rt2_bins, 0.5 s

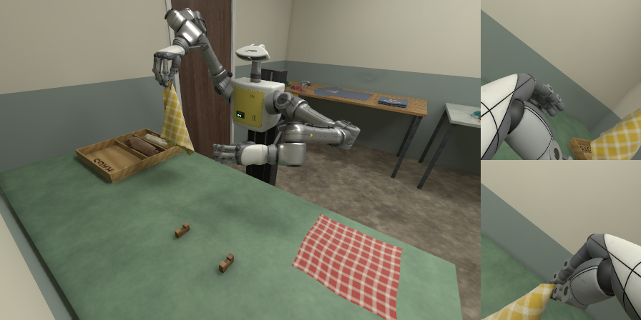R 684 20 1253, 31 3 -95, 94 9 31, 0, tips 18 47 134, 26 57 137, 5 50 134, -12 52 131. L 675 303 1076, -5 -98 -17, -99 8 -14, 74, tips 11 -6 134, 25 -96 136, 7 -96 135, -12 -97 131. Base. Camera 1189 745 1410, -70 -51 -50, -61 80 3

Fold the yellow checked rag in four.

0 128 128 128 128 128 128 255 128 128 128 128 128 128 128 128 128 128 128 128 128 128 128 128 128 128 73 128 128 128 128 128 128 128 128 128 128 128 128 128 128 128
